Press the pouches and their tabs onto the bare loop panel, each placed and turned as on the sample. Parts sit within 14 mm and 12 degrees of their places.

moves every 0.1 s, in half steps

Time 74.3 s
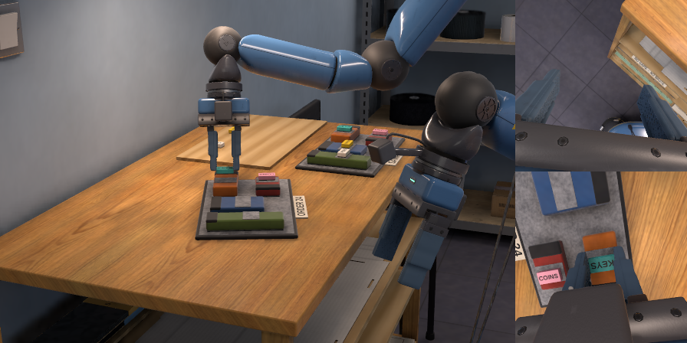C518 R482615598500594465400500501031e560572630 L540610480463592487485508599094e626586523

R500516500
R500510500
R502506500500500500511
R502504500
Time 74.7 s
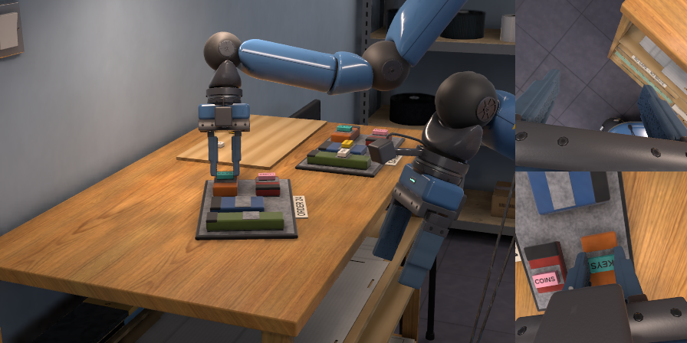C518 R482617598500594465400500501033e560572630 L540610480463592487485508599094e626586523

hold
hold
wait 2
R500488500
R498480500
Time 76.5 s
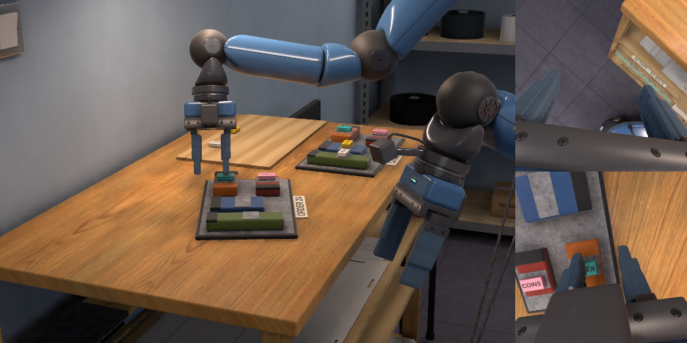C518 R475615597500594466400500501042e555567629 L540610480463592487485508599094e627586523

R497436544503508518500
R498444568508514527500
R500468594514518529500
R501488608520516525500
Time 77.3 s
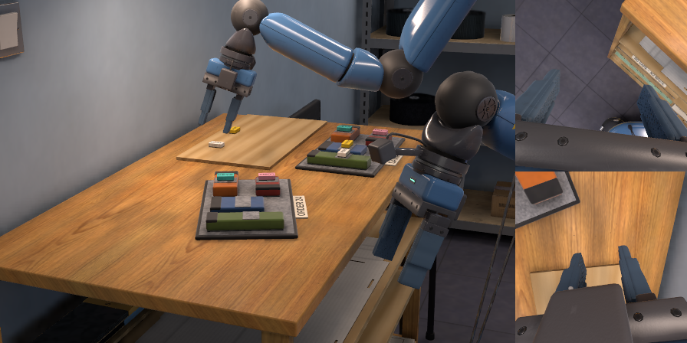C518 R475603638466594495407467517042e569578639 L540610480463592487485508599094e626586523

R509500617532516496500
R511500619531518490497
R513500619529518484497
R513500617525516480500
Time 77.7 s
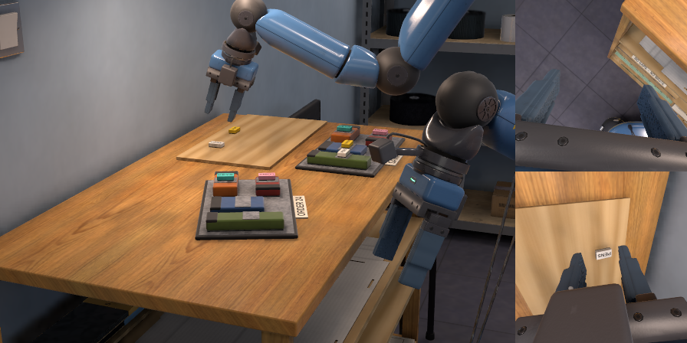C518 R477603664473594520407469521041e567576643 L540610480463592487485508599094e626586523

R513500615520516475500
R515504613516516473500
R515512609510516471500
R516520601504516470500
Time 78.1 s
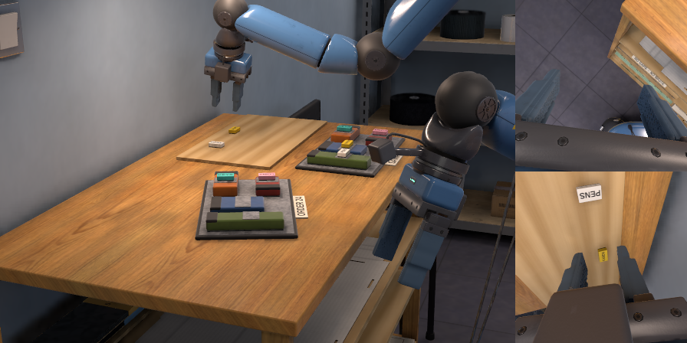C518 R481605689496594533406485530039e558569651 L540610480463592487485508599094e626586523

R513522583500514474500
R510522559497510480500
R506512530
R503502508500502498500
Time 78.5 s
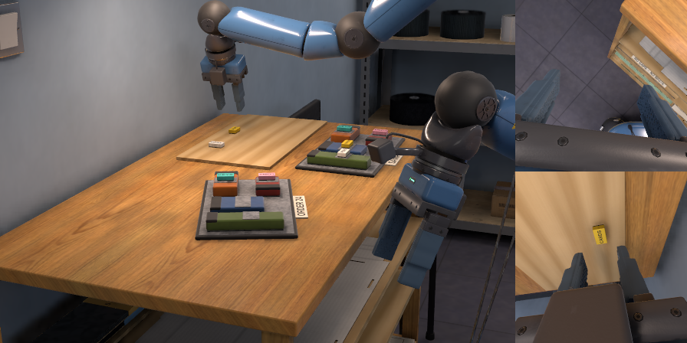C518 R483609703513594532407500537039e551561658 L540610480463592487485508599094e626586523

hold
hold
hold
hold
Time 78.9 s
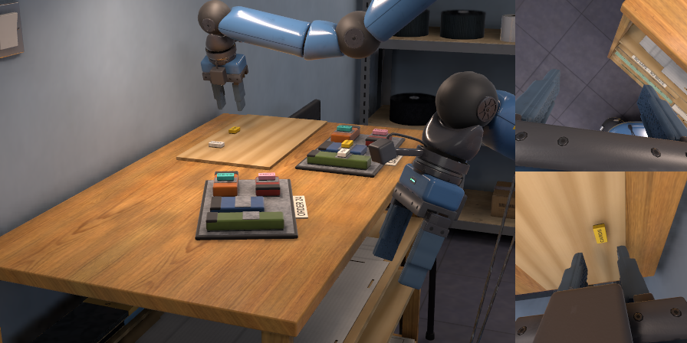C518 R483609702513594532407500538039e551561658 L540610480463592487485508599094e626586523

R501526508
R505548516
R507550516
R505544514
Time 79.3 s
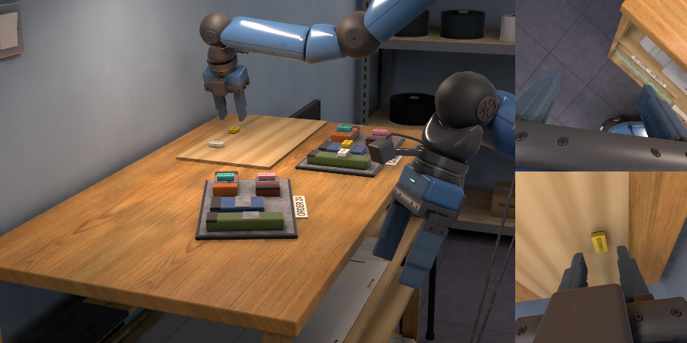C518 R484617705513594532407500538039e552561660 L540610480463592487485508599094e626586523

R503538512500498500500
R503528510
R502514506
hold
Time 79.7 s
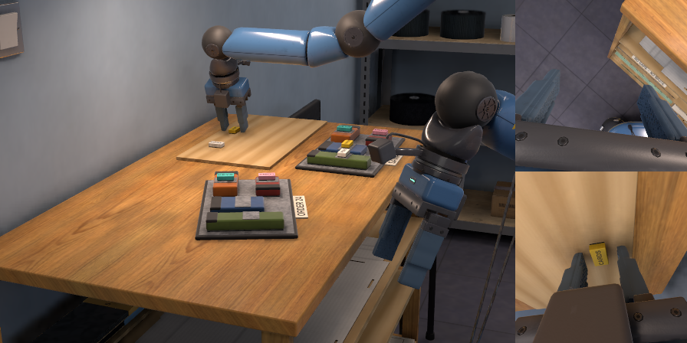C518 R484623707513594532407500537039e551560661 L540610480463592487485508599094e626586523

hold
R502500498500500500469
hold
hold
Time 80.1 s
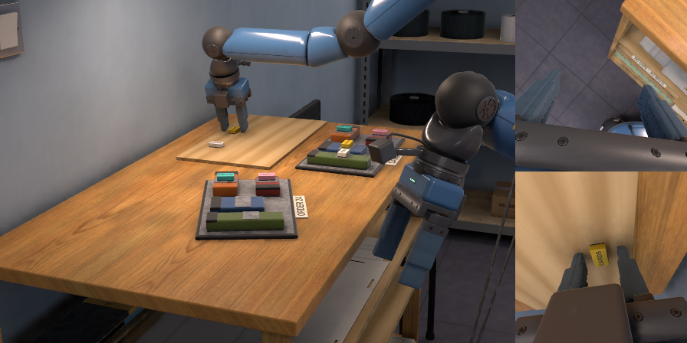C518 R484624707513594532407500537039e552561661 L540610480463592487485508599094e626586523

hold
hold
hold
hold
hold
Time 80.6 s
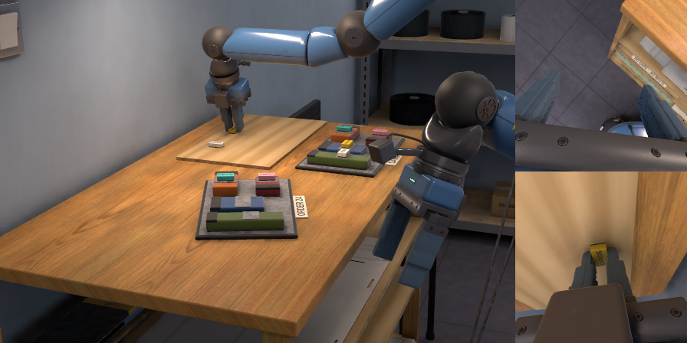C518 R484624707513594532407500537017e552561661 L540610480463592487485508599094e626586523

R500468496500504502492
R499440492502508506500
R499434490505514514500
R499442490507522522500
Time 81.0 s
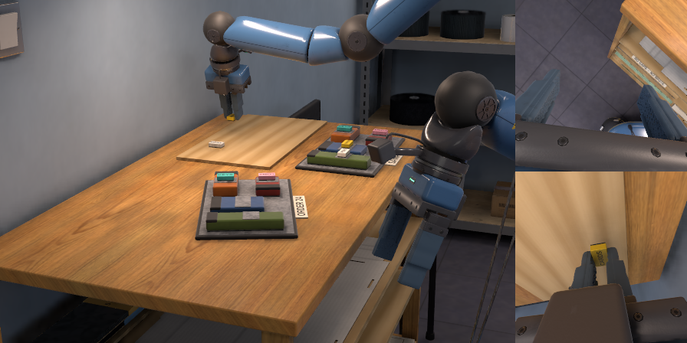C518 R484614706509594533410494542017e554563659 L540610480463592487485508599094e626586523

R499452486504526526500
R497460480502528526500
R496470472498526526500
R496478464496526528500
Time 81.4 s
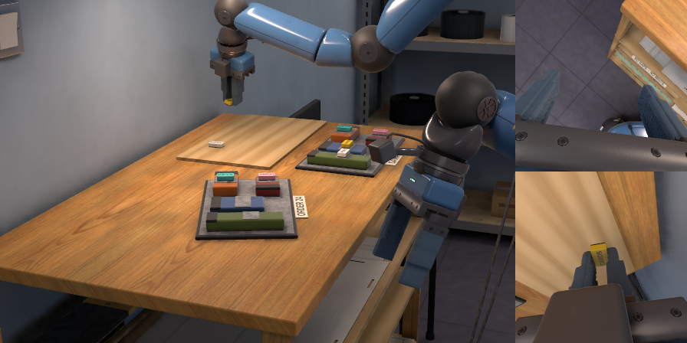C518 R484605702498594534421478558017e559568656 L540610480463592487485508599094e626586523

R499486456494526526500
R499492450492528526500
R500496444491528523500
R500500440489528521500
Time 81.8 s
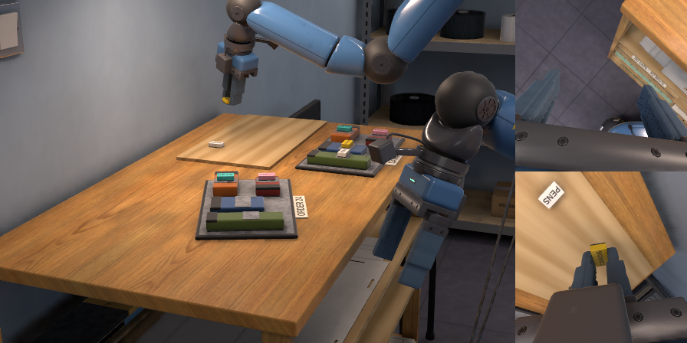C518 R483602690485594531443466575017e565574651 L540610480463592487485508599094e626586523

R500500440487528521500
R500500440485528521500
R502500438483528517500
R502500436483530515500
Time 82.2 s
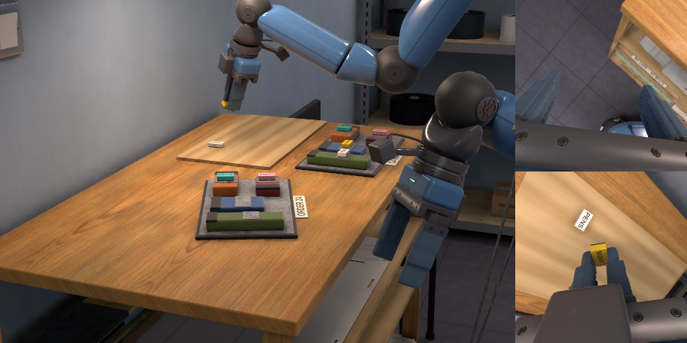C518 R483603677477594525467469589017e569577647 L540610480463592487485508599094e626586523

R500500436481530515500
R502500436481530515500
R502500436481530513500
R502500436479530511500
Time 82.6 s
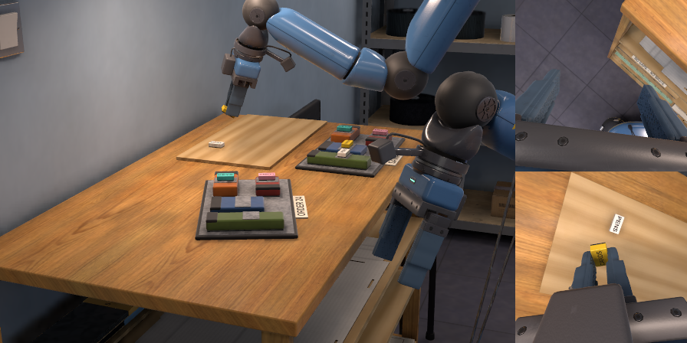C518 R483603662471594518491479597017e573580642 L540610480463592487485508599094e626586523

R502500438477530509500
R502500438477530509500
R502500438478530507500
R502500436476530504500
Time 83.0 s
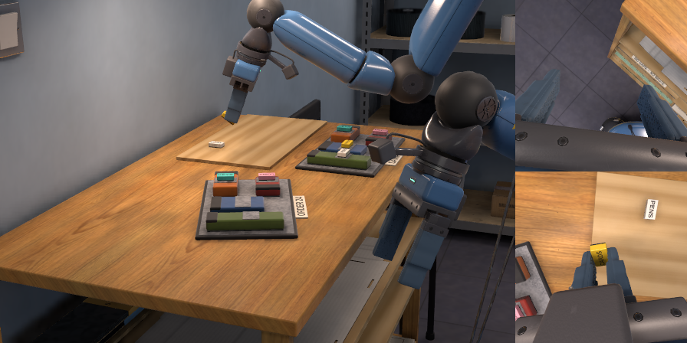C518 R484603650468594510513494599017e575581639 L540610480463592487485508599094e626586523

R502500436476528504500
R504498436476528502500
R504498438474530500500
R502498438474530498500
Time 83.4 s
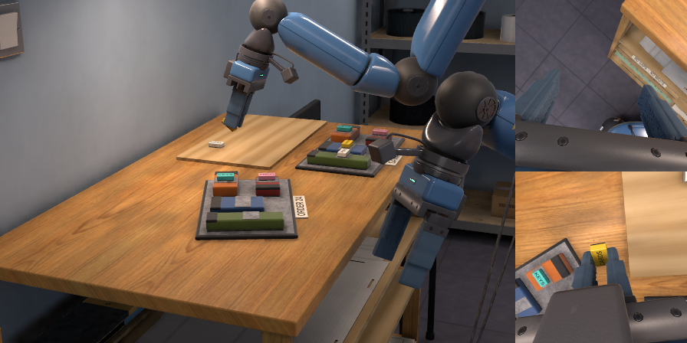C518 R485603634467595498537515592017e576581636 L540610480463592487485508599094e626586523

R502500438476528496500
R504500436476528494500
R504500436476530492500
R504498436476530492500
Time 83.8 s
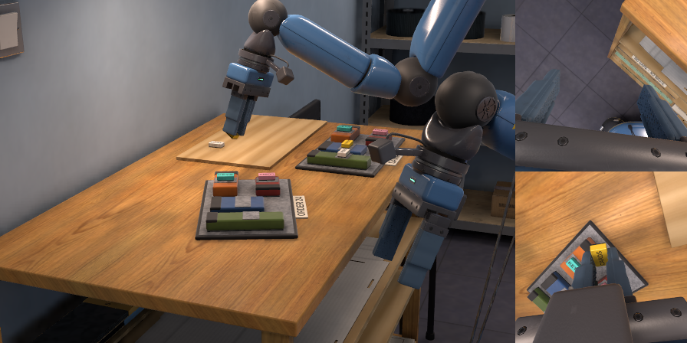C518 R485603620470595488557528577017e575581634 L540610480463592487485508599094e626586523

R506498438477530491500
R506500438479528489500
R506500436481528487500
R506500438481530485500
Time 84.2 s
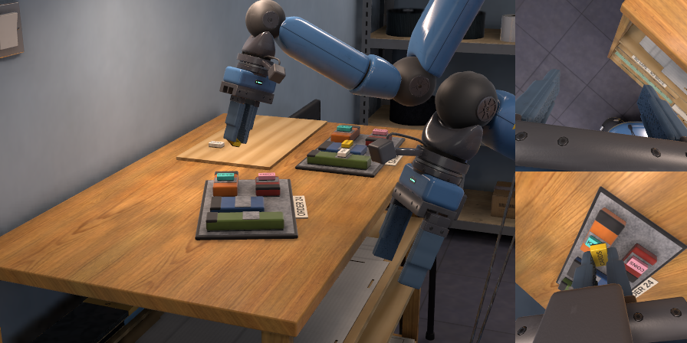C518 R486603608473594480573533560017e574580630 L540610480463592487485508599094e626586523

R506500438481530483500
R506500440481528481500
R506502440483528481500
R506506442485528479500
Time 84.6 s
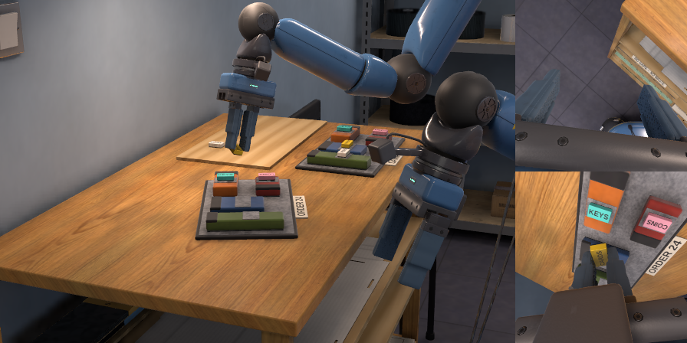C518 R488603592482594472590527534017e570578627 L540610480463592487485508599094e626586523

R506510444487528477500
R505512446489526477500
R507518448494526476500
R507520450496526476500
